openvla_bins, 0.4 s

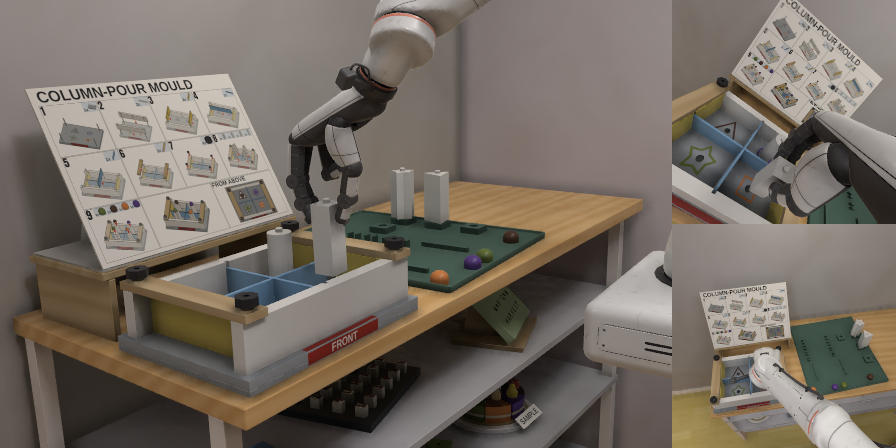R -13 -21 1151, 5 97 24, -78 -11 62, 30, tips 21 40 176, 34 91 178, 8 92 177, -14 60 80, -31 59 72. Base. Camera 426, -4 -97 -23

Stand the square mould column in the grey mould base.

127 150 131 128 127 128 29 128 128 128 128 128 128 128 128 128 128 128 128 128 128 128 128 128 128
